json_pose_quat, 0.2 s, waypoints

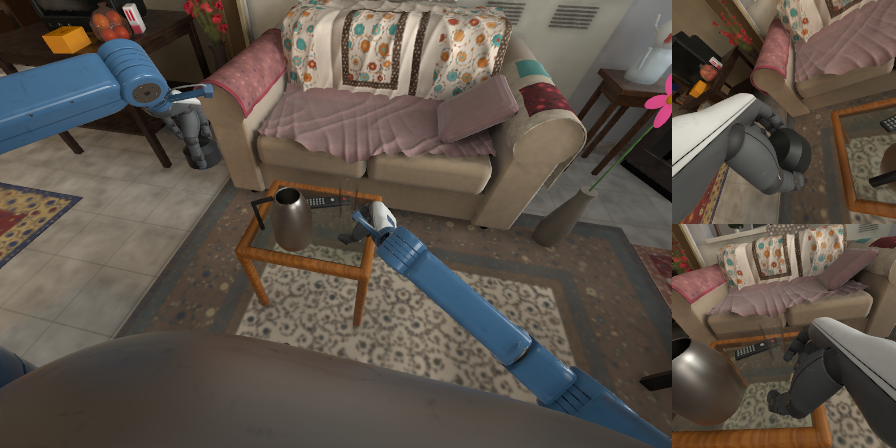R 662 93 119, 21 65 -73, 96 -29 2, 42, tips 22 22 174, 22 108 171, 9 62 106, -14 57 94, -30 55 85. L 679 516 320, 0 0 -100, -90 -43 0, 83, tips 21 -12 177, 30 -116 178, 6 -118 178, -18 -112 172, -39 -127 155. Camera 131 19 764, 63 14 -76, 22 -98 0
{"right": {"position": [0.662, 0.093, 0.119], "rotation": [0.211, -0.745, -0.558, -0.298], "gripper": 0.042, "thumb": [0.022, 0.022, 0.174], "index": [0.022, 0.108, 0.171], "middle": [0.009, 0.062, 0.106], "ring": [-0.014, 0.057, 0.094], "little": [-0.030, 0.055, 0.085]}, "left": {"position": [0.679, 0.516, 0.320], "rotation": [0.000, -0.844, 0.536, 0.001], "gripper": 0.083, "thumb": [0.021, -0.012, 0.177], "index": [0.030, -0.116, 0.178], "middle": [0.006, -0.118, 0.178], "ring": [-0.018, -0.112, 0.172], "little": [-0.039, -0.127, 0.155]}}

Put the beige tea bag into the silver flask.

{"right": {"position": [0.671, 0.071, 0.099], "rotation": [0.171, -0.757, -0.584, -0.236], "gripper": 0.032, "thumb": [0.022, 0.028, 0.161], "index": [0.023, 0.102, 0.158], "middle": [0.009, 0.062, 0.105]}, "left": {"gripper": 0.068, "thumb": [0.024, -0.048, 0.172], "index": [0.029, -0.097, 0.176], "middle": [0.007, -0.106, 0.176]}}
